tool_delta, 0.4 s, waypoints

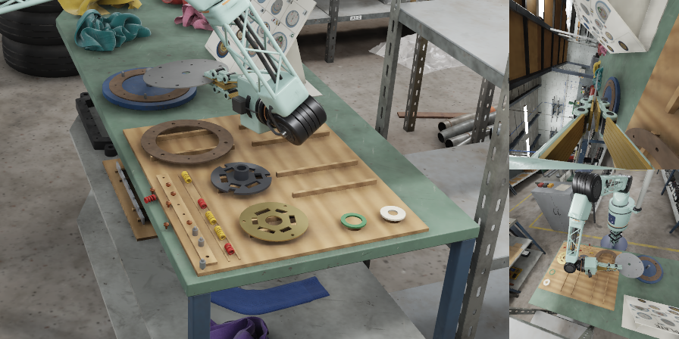R -64 792 1817, -56 10 82, 10 99 -5, 2. Base. Camera 919, 2 50 87, 100 -4 0

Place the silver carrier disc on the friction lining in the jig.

R499491594500491499498 B500500500
